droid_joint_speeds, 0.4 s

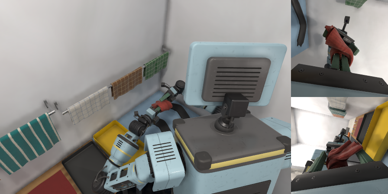R joints 78 1 -51 60 131 -81 168, 461 135 308, -55 84 -1, 35 22 -91, 84. L joints 24 47 -16 138 -112 26 -108, 424 127 306, 59 -81 -1, -6 -5 100, 4. Torso joints 464. Base. Camera -265 391 1099, 70 -17 -70, -21 -98 2

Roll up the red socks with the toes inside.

[-0.09, 0.13, 0.00, 0.28, -0.01, 0.08, 0.10, 0.24, 0.00, 0.00, 0.00, 0.00, 0.00, 0.00, 0.00, 0.96, 0.000, 0.000, 0.000, 0.000]
